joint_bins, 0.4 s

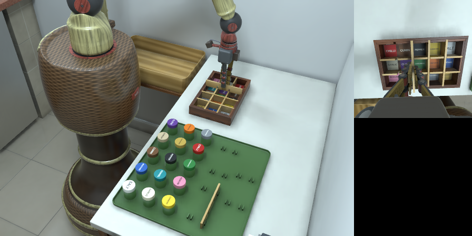R joints -23 26 38 91 0 24 27, 522 209 816, 1 0 -100, -7 -100 0, 5. Torso joints 262. Camera 763 -1011 1702, -26 70 -66, 94 35 0

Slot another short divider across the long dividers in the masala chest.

128 135 130 124 128 123 128 0 128
